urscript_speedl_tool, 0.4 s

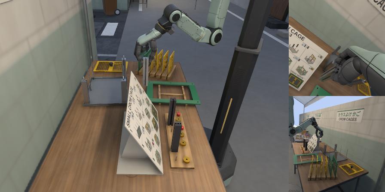R 18 438 1011, 1 100 -1, -100 1 -2, 22, tips 20 35 149, 31 76 150, 8 76 150, -13 51 68. Base. Camera 737, 1 55 84, 100 -3 0

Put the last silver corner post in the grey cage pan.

speedl(in_tool([-0.172, 0.201, -0.088, 0.00, 0.00, -0.05]), a=5)
rq_move(239)
set_thumb([0.000, 0.000, 0.000])
set_index([0.000, 0.000, 0.000])
set_middle([0.000, 0.000, 0.000])
set_ring([0.000, 0.000, 0.000])
set_base([0.000, 0.000, 0.000])
